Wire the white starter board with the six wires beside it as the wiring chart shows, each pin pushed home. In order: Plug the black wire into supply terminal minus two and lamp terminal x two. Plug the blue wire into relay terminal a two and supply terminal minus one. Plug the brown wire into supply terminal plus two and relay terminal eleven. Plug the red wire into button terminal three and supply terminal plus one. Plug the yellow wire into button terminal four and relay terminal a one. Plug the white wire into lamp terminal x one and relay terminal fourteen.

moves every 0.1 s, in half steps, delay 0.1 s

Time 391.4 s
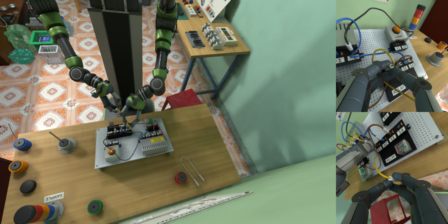C559 R457680357553565445419557489000t500493645i512508646m488500643e373606444 L474674332470550419405487527000t500504643i512489647m488498643e512612450

L500504500
hold
hold
L501506497t500479487i500523489m500512494
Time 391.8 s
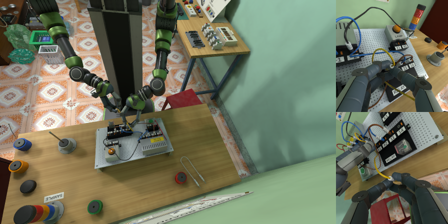C559 R457680357553565445419557489000t500493645i512508646m488500643e373606444 L474674332470550419405487527000t500504643i512489647m488498643e512612450

L500508496t500475483i500526486m500515491
L501512495t500475483m500515491
L500514493
Li500527486
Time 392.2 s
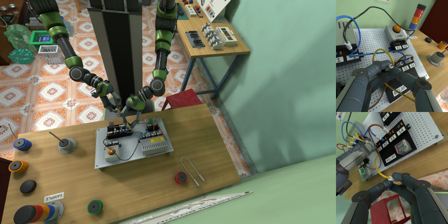C559 R457680357553565445419557489000t500493645i512508646m488500643e373606444 L474675331470550419405487527000t500503642i512489647m488500642e512612449

hold
hold
L500510500
L499514503
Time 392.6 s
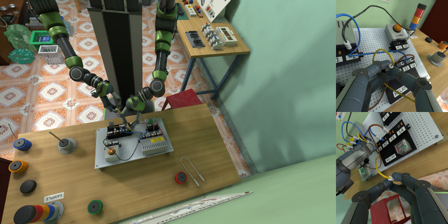C559 R457680357553565445419557489000t500493645i512508646m488500643e373606444 L474676331470549418405487527000t500502642i512489647m488500642e512612449

L500516500
L500518500
L501516497
hold
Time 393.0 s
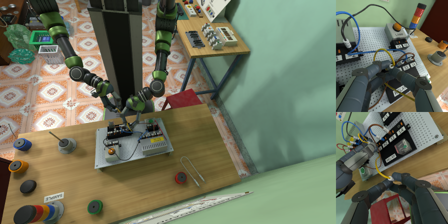C559 R457680357553565445419557489000t500493645i512508646m488500643e373606444 L474676331470549418405487527000t500502641i512489647m488500642e512612449

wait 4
L501514497
L498514497
L497514495
hold
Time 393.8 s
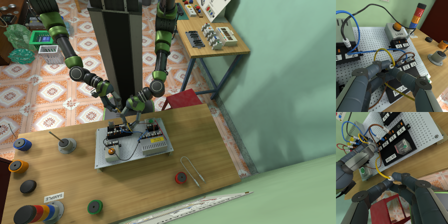C559 R457680357553565445419557489000t500493645i512508646m488500643e373606444 L474677331470549418405487527000t500502641i512489647m488500642e512613448

L499514491
hold
L502510492
L503510494
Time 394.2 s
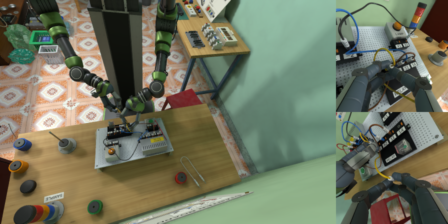C559 R457680357553565445419557489000t500493645i512508646m488500643e373606444 L473677331470549418405487527000t500502641i512489647m488500642e512613448

L506510494
hold
L505512497
L505512497
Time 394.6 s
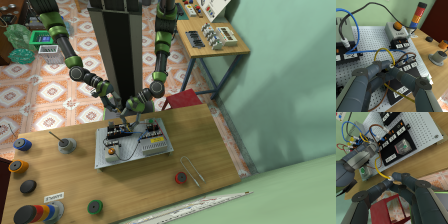C559 R457680357553565445419557489000t500493645i512508646m488500643e373606444 L474677331470549418405487527000t500502641i512489647m488500642e512613447

L504512500
hold
L502512499
hold
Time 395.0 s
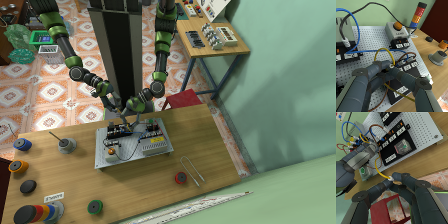C559 R457680357553565445419557489000t500493645i512508646m488500643e373606444 L474677331470549418405487528000t500502641i512489647m488500642e512613447

L499512498
L501512497
hold
hold
L502506499t500479487i500525487m500512494
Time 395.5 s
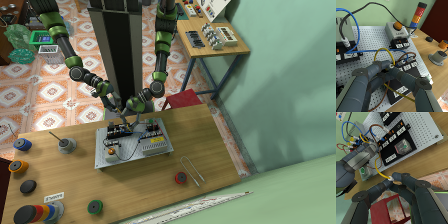C559 R457680357553565445419557489000t500493645i512508646m488500643e373606444 L474677331470549418405487527000t500502641i512489647m488500642e512613448

L502500503t500492496i500513493m500501499
L502500503t500509502i500500498m500489503
L503498505t500515504i500495500m500485504
L505494516t500516504i500495500m500484505
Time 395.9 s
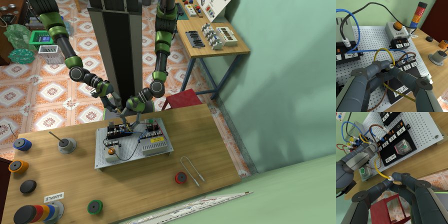C559 R457680357553565445419557489000t500493645i512508646m488500643e373606444 L474677331470550419405487527000t500506642i512488647m488496643e512613448

L512486532i500495500m500485504
L522468554500496500500t500504501m500487503
L532454571501492502500t500499500i500499500m500491502
L545452573505482509500i500501500m500501500
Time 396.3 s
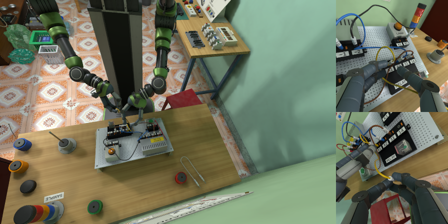C559 R457680357553565445419557489000t500493645i512508646m488500643e373606444 L476674336471550419404487526020t500519646i512483646m488480647e511611453

L552460562510470513500m500505499
L553478550513462518500
R502500499 L549498543514458520500
R509496495497498502500 L542520548515458521500
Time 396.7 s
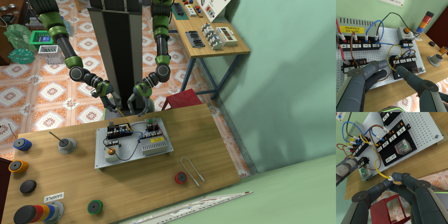C559 R457680357553565445419557489000t500493645i512508646m488500643e373606444 L485668347480553418403479510017t500517645i512484646m488483647e504604466

R518488492493494504500 L537534552517460520500
R536476486487488505500 L533546557518460519500
R554464482479482508500 L533552560518460519500
R573452478473476509500 L533552560520460518500
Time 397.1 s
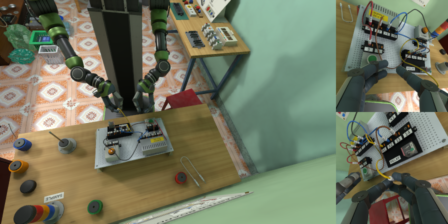C559 R461678355554563445418555483000t500493645i512508646m488500643e372606442 L491674355492559420407468485016t500517645i512484646m488483647e501599472

R585446478469474511500 L537548555518458519500e559480530
R591444477468474512500 L538542550518458519500e596482525
R595444477468474512500 L541540546518460519500e587486519
R599448475465474511500 L532530535515472514500
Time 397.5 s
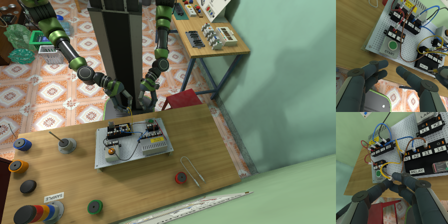C559 R474669352558557442419545463000t500493645i512508646m488500643e372609434 L497681364503567426417460461016t500517645i512484646m488484647e509595477

R593456473467476510500
R567470480475484508500
hold
hold
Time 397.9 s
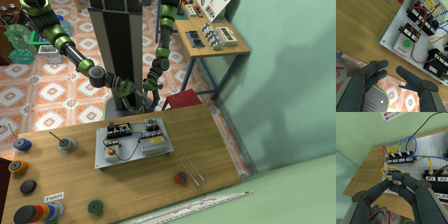C559 R488662348562551440422532447000t500493645i512508646m488500643e376614425 L500685368506571430423459451016t500517645i512484646m488484647e516594479

R503498501500498500500
hold
R500500500
hold
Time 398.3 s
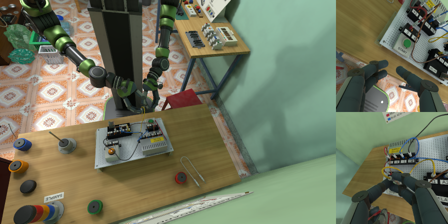C559 R489662348562550440422532446000t500493645i512508646m488500643e377614424 L500684368507571430423459451016t500517645i512484646m488484647e516594479

hold
L506502503501494502500e432498503
R502500499498498501500 L511510510506490503500e373496497
R523498489491494505500 L513516518510484506500e363494495
R545498478483490507500 L510520522511484507500e402494490
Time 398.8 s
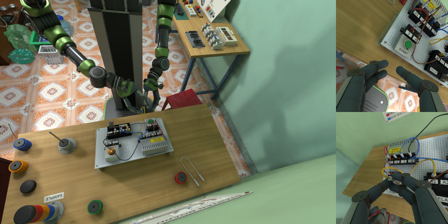C559 R489662347562550440422531445000t500493645i512508646m488500643e377614424 L501685368508571430425458449016t500517645i512484646m488484647e508594479

R556508472483490507500 L511522523512482509500e457494497
R551522473487490505500 L516522523511482510500e501496506
R534528478492494502500 L517520520510484508500e521496508
R519526484 L513514518507488505500e523498507
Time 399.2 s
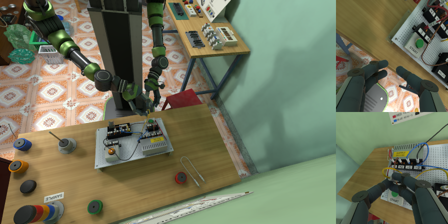C559 R497663344564548439424524439000t500493645i512508646m488500643e383616418 L503688372511576436432459439016t500517645i512484646m488484647e496593478

L507508512e512498505
R501508497498500501500
R499502498
hold
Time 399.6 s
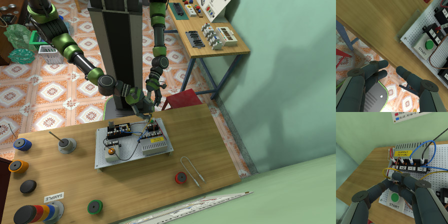C559 R499666342564547439425522438000t500493645i512508646m488500643e386617416 L505690374512579440437459434016t500517645i512484646m488484647e499593479

hold
R500500500
hold
hold
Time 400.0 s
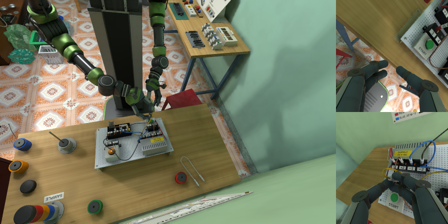C559 R499666341564547439425522437000t500493645i512508646m488500643e386617416 L505690374513579440437460434016t500517645i512484646m488484647e498593479

R499506498504502500500
R500514496508504498500
R501524490512508497500
R503532489514510496500
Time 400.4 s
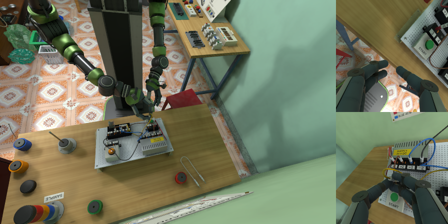C559 R499667341564548440424524439000t500493645i512508646m488500643e387617416 L505690374513579440437460434016t500517645i512484646m488484647e498593479

R503528489514508496500
R502522492511506498500
R500512496506504499500
R499506498
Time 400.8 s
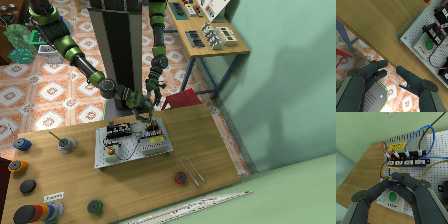C559 R499672339562551440422529444000t500493645i512508646m488500643e389618414 L505690374513579440437460434016t500517645i512484646m488484647e498593479

hold
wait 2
R500500500498498501500
R501502497498496504500
R501504497496496505500
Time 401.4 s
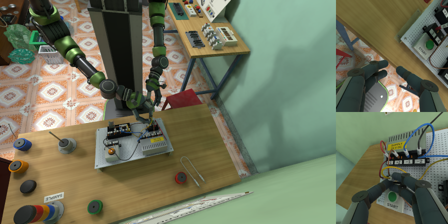C559 R499672339562551440422530445000t500493645i512508646m488500643e389618414 L505690374513579440437460434016t500517645i512484646m488484647e498593479

R501506497
hold
R502504499
R501504497
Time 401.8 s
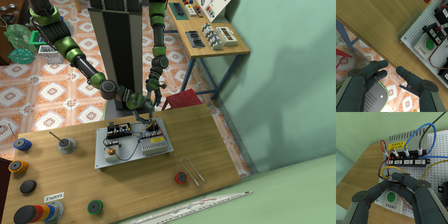C559 R499673339561552440422527443000t500493645i512508646m488500643e390618413 L505690374513579440437460434016t500517645i512484646m488484647e498593479

R501504497
R499504498
R499504498
R501506497
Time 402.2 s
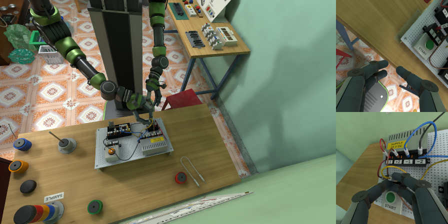C559 R500674339562552440422527443000t500493645i512508646m488500643e390618413 L505690374513579440437460434016t500517645i512484646m488484647e498593479

R501506497
hold
hold
Rt500517491i500485494
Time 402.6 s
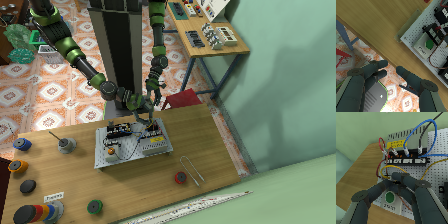C559 R500675338562552441422527443000t500493645i512508646m488500643e391618413 L505690374513579440437460434016t500517645i512484646m488484647e498593479

hold
hold
R500504500
Rt500516491i500482492m500493496
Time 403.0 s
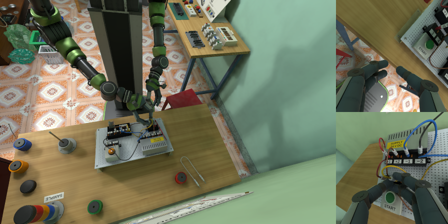C559 R500675338562552440422527443000t500494644i512509647m488500644e391618413 L505690374513579440437460434016t500517645i512484646m488484647e498593479

R501506497t500525484i500475487m500486492
R501508497t500527482i500473485m500484490
R501512495m500484490
R501514495
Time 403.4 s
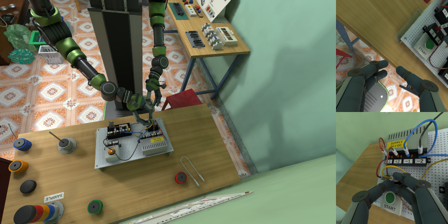C559 R500675338562551440422527443000t500496643i512510647m488499643e391618413 L505690374513579440437460434016t500517645i512484646m488484647e498593479

R501514495
hold
hold
hold
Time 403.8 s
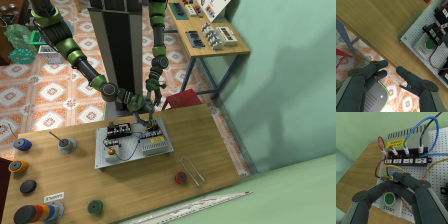C559 R500676338562551440423527443000t500496642i512510647m488499642e392618412 L505690374513579440437460434016t500517645i512484646m488484647e498593479

R498512497
R499514494
R499516494
R499516494
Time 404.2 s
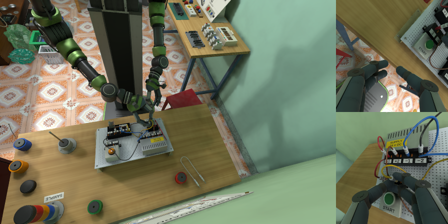C559 R500676338562551440423527443000t500496642i512510647m488499642e392618412 L505690375513579439437460434016t500517645i512484646m488484647e498593479

R499516494
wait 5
R499516494
R498516492
R499516491
R501516490
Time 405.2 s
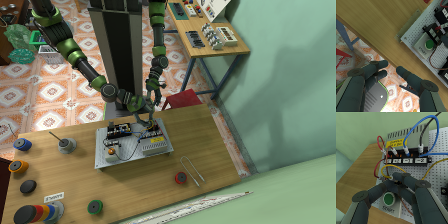C559 R500676338562551440423527442000t500496642i512509647m488499642e392618412 L505690375513579439437460434016t500517645i512484646m488484647e498593479

hold
R504516491
R504518491
R503518494
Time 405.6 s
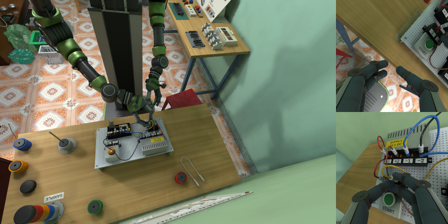C559 R500676337562551440423527442000t500496642i512509647m488499642e392618411 L505690375513579439437459434016t500517645i512484646m488484647e498593479

R503520494
R501520495
R500520496
R497520495
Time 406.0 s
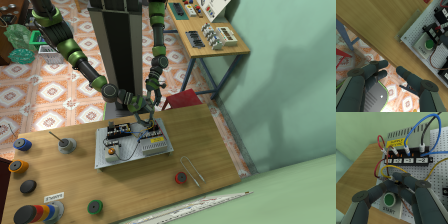C559 R501677337562550440423527443000t500496642i512509647m488499642e393618411 L505690375513579439437460434016t500517645i512484646m488484647e498593479

R495520496
R497512495
R496512493
hold
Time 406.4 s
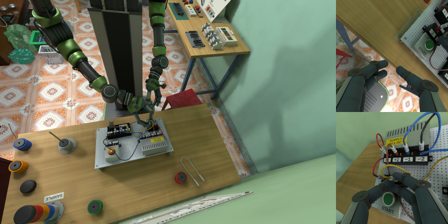C559 R500678337562551440423527443000t500496642i512509647m488499642e393618411 L505690375513579439437460434016t500517645i512484646m488484647e498593479

R498510492
hold
R500510493
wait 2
R497504495
R495500499t500517489i500480489m500492495 L500500496
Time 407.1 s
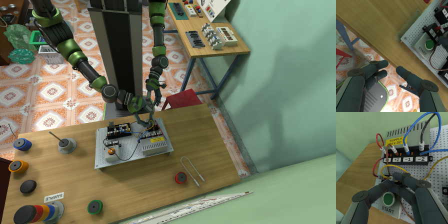C559 R501678337562551440423527443000t500496642i512509647m488499642e393618411 L505690375513579439437460434016t500517645i512484646m488484647e498593479

R495498499t500501499i500495496m500506501 L499496494499502498500
R494498501t500488503i500505499m500516504 L497488490497506495500e508498502
R486494508t500487503i500507500m500517504 L495474487493512488500e510496506
R475484517t500486503i500507500m500517504 L493462481490518483500e506494506
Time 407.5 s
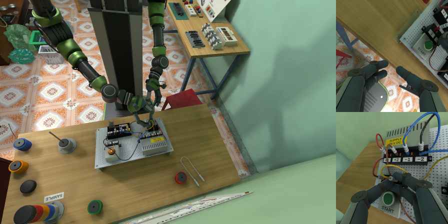C559 R500677337562552441422527443000t500493643i512511646m488503643e392618412 L505690374513578439436460435016t500517645i512484646m488484647e497593479

R458466531500498500500t500493501i500504500m500515503 L490452476489524477500e489492504
R444442535495494499500t500498500i500501500m500511502 L488448472488528475500e486494504
R446422506489484497500t500501500m500501500 L488448472488528475500e501494506
R457410470480472498500m500496500 L489452474489524477500e556496513
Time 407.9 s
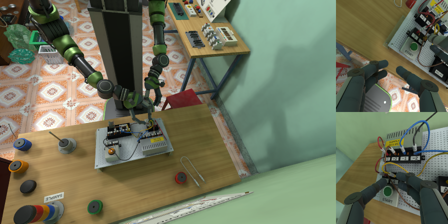C559 R495673341562551441423527442020t500481645i512517646m488520647e386617417 L504682370513573433424464446016t500517645i512484646m488484647e497591480

R470410432476464498500 L491458477491520480500e575496514
R476418415474460499500t500501500 L492466479491516484500e569498511
R475424406474460499500 L495476484494512490500e535498505
R469426407474460499500 L496484489496508493500
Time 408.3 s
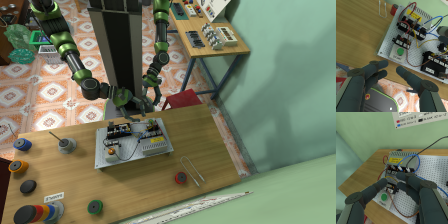C559 R489658334573544447435520427017t500482645i512516646m488517647e390617420 L502675366513567427414471458016t500517645i512484646m488484647e506590482

R466426413475460501500
R464430422478462501500
R469438435482468501500 L498498501499500498500
R476450447485474502500 L500500500
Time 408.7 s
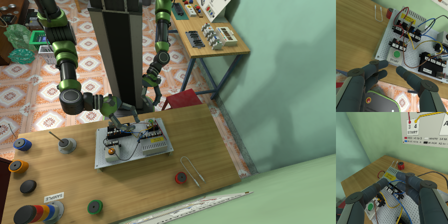C559 R484646320584537459454508412016t500483645i512516646m488516647e399619408 L501673365513565425412473462016t500517645i512484646m488484647e507590483

R482464462489482502500
R489474474491488501500 Le500500500
Le495500499
R497494495 Le491500501
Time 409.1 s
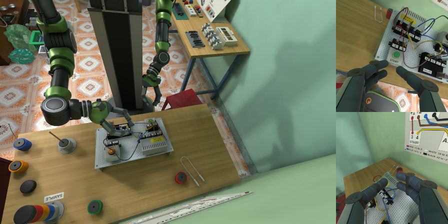C559 R480639313588535467465501406016t500483645i512516646m488516647e402618397 L502673364513565425412473462016t500517645i512484646m488484647e509590483

R497498499500498500500 Le490500499
Le488500500
Le488500500
Le488500500
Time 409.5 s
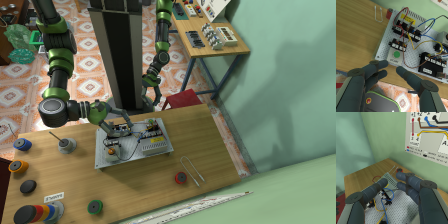C559 R480638312589534469466500406016t500483645i512516646m488516647e402618396 L502673365513565425412473462016t500517645i512484646m488484647e509590483

Le488500500
Le488500500
Lt500503501i500497501m500498501
Lt500517504i500483504m500484504
Lt500535505i500463505m500466504
Lt500547501i500455501m500450500
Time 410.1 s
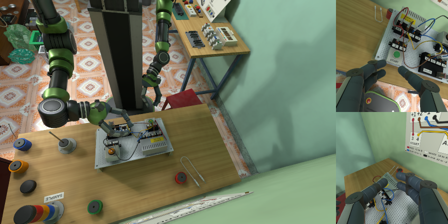C559 R480638312589534469467500406016t500483645i512516646m488516647e402618396 L502673365513565425412473462033t500526648i512476649m488476649e509590483

Lt500543496i500458496m500460497
Li500473495m500472495
hold
hold
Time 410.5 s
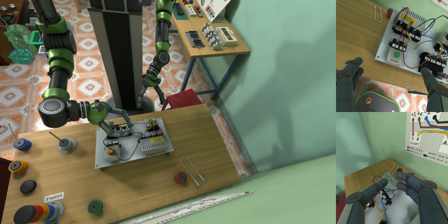C559 R480638312589534469467500406016t500483645i512516646m488516647e402618396 L502673365513565425412473462126t500572646i512429648m488430648e509590482

Li500498499
L498496497499502498500t500492500i500507500m500508500
L496490489495506496500t500488500i500511500m500511500
L489482474489512490500t500489500i500511500m500511500
L485472458484520484500t500490499i500510499m500510499
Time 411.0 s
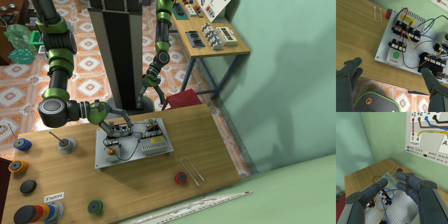C559 R480638312589534469467500406016t500483645i512516646m488516647e402618396 L501673364512564425411474463117t500568646i512433648m488434647e509591482

L480464447478526478500t500489499i500510499m500510499
L479458440476530475500t500489499i500510499m500510499
L480458438476532470500t500488500i500511500m500511500
L480458438476532470500t500487495i500512497m500513496
